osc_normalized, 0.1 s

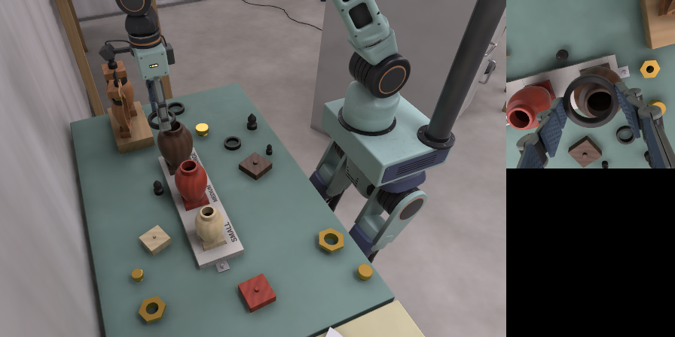R 536 -133 1104, 1 1 -100, 1 -100 -1, 62. Base. Camera 633 652 1673, -28 -65 -70, -92 40 0

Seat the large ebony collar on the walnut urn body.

[-0.030, -0.013, -0.024, 0.000, 0.000, 0.000, 0.22, 0.000, 0.000, 0.000]
